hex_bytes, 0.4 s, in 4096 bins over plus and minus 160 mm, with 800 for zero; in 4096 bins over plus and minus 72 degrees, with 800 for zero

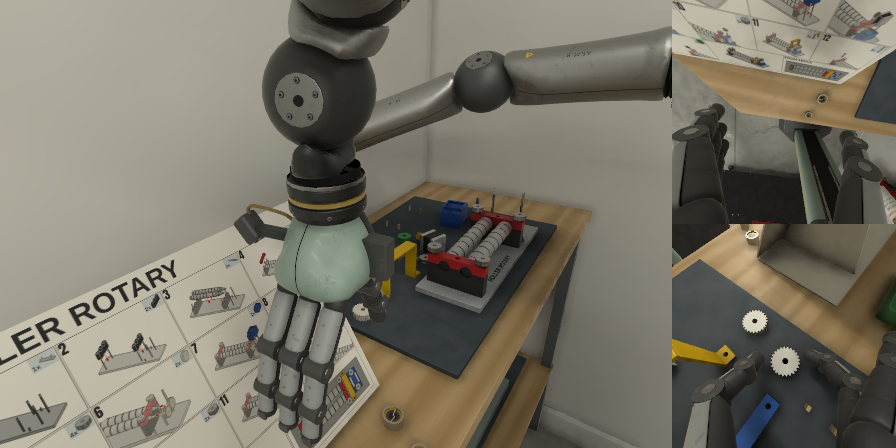R -22 427 652, 1 74 -67, -100 -3 -5, 44, tips 0 -32 145, 23 103 129, 0 30 147, -23 102 130. L -13 267 286, 0 100 1, 55 0 83, 126, tips 0 76 145, 23 -74 147, 0 -74 147, -23 -74 147. Base. Camera 473, -3 43 90, 100 6 0

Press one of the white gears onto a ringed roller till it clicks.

75F7FF89E80E7FA7E4A64800800800800800800800800800800800800800800800800800800000800800800800800800800800800800800800800800800
